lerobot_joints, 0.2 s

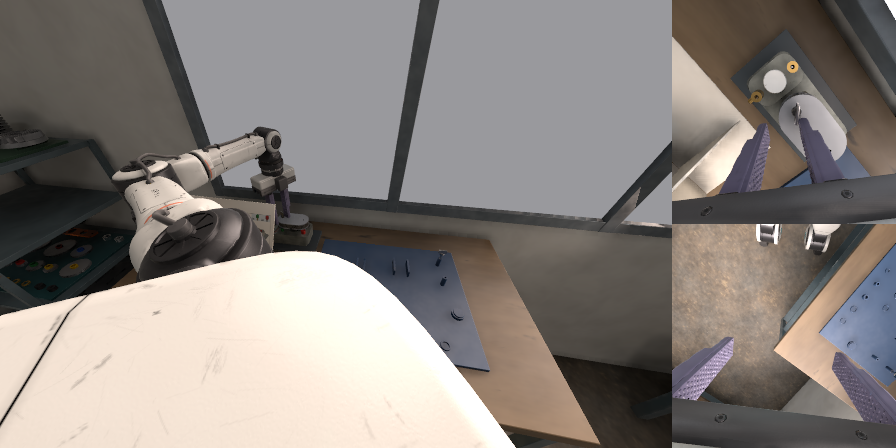R joints 131 5 -104 69 132 -97 61, 441 5 423, 0 0 -100, 0 100 0, 128. L joints 104 120 -101 79 82 -90 -100, 138 729 133, 0 1 -100, 87 49 1, 39. Torso joints 386. Base. Head 70 38. Camera 100 81 587, 27 74 -61, 94 -34 0
{"right_j1.pos": 131.4, "right_j2.pos": 4.9, "right_j3.pos": -103.8, "right_j4.pos": 68.8, "right_j5.pos": 131.6, "right_j6.pos": -97.0, "right_j7.pos": 61.4, "right_grip.pos": 100, "left_j1.pos": 104.3, "left_j2.pos": 119.7, "left_j3.pos": -100.9, "left_j4.pos": 79.5, "left_j5.pos": 82.4, "left_j6.pos": -89.9, "left_j7.pos": -100.2, "left_grip.pos": 30, "t1.pos": 385.6, "forward.pos": 0.0, "left.pos": 0.0, "turn_left.pos": 0.0, "pan.pos": 69.9, "tilt.pos": 37.9}

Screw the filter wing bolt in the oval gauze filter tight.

{"right_j1.pos": 131.3, "right_j2.pos": 4.8, "right_j3.pos": -103.8, "right_j4.pos": 68.7, "right_j5.pos": 131.6, "right_j6.pos": -97.0, "right_j7.pos": 61.4, "right_grip.pos": 100, "left_j1.pos": 103.7, "left_j2.pos": 122.1, "left_j3.pos": -100.1, "left_j4.pos": 80.4, "left_j5.pos": 82.5, "left_j6.pos": -90.4, "left_j7.pos": -97.7, "left_grip.pos": 30, "t1.pos": 385.6, "forward.pos": 0.0, "left.pos": 0.0, "turn_left.pos": 0.0, "pan.pos": 69.8, "tilt.pos": 38.0}
